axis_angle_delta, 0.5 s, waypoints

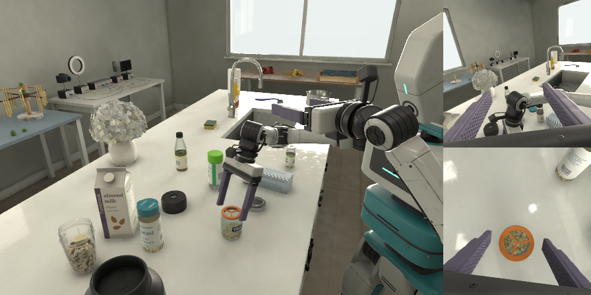R 558 -209 107, 31 13 -94, 39 -92 0, 98. L 445 -64 478, 9 -99 -12, -100 -9 0, 98. Base. Camera 818 551 686, -26 -87 -41, -96 30 -1

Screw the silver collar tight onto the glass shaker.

right position: -2.0 -1.0 5.1; rotation: -0.64 0.02 0.77 4.8
left position: 0.0 0.0 0.0
base: 0.0 0.0 0.0
